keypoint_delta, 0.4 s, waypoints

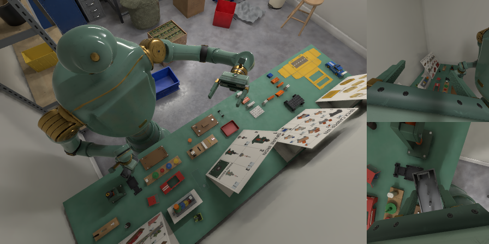R -308 1012 106, -12 95 -28, -89 2 45, 53. L 174 572 332, -51 7 -86, -80 34 50, 110. Base. Camera 1092, 2 93 38, 100 -2 0

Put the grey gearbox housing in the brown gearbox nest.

R522499510528500526538500462 L500500500 B500500500
